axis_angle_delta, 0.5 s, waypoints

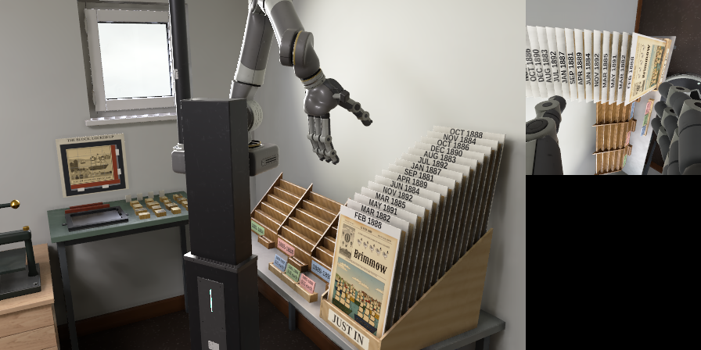R -78 -434 629, 47 -28 -84, -72 42 -55, 133, tips 0 -83 179, 30 74 183, 0 74 183, -30 74 183. Base. Camera -1248 -908 820, 82 52 -23, 53 -85 -3

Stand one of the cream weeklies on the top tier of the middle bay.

position: 0.0 0.0 0.0; gripper: 8.1; thumb: 0.0 2.1 0.4; index: 0.0 -3.5 0.2; middle: 0.0 -3.5 0.2; ring: 0.0 -3.5 0.2
base: 0.0 0.0 0.0
